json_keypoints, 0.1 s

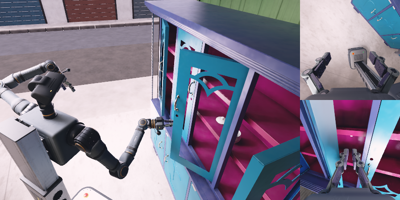R 570 -494 1019, 48 -87 8, 88 48 0, 13. L 417 327 1109, 25 -21 -95, -7 -98 20, 106. Camera -333 -787 1835, 72 40 -56, 49 -87 0
{"right": {"points": [512.8, -389.3, 1009.7, 555.9, -502.1, 1019.1, 584.5, -486.4, 1019.2]}, "left": {"points": [386.3, 352.1, 1222.0, 412.3, 265.6, 1120.9, 420.9, 388.9, 1096.2]}}

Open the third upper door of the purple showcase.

{"right": {"points": [454.5, -389.6, 994.5, 491.7, -503.0, 1015.3, 521.5, -488.4, 1015.5]}, "left": {"points": [386.2, 350.4, 1222.4, 412.4, 264.2, 1121.1, 421.1, 387.5, 1096.7]}}
